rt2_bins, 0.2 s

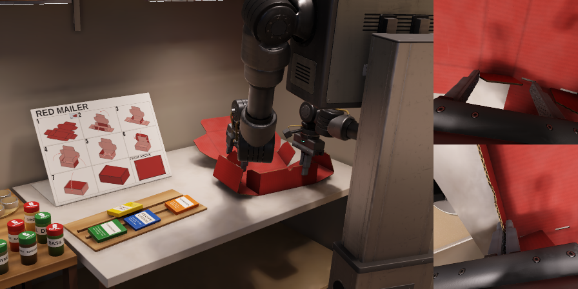R 457 -81 57, -1 7 -100, 98 20 0, 3. L 571 121 70, 32 -3 -95, -93 -18 -31, 91. Base. Camera -1029 741 741, 89 -30 -34, -31 -95 5

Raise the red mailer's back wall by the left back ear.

0 128 128 128 128 128 128 255 111 124 139 122 156 129 69 128 128 128
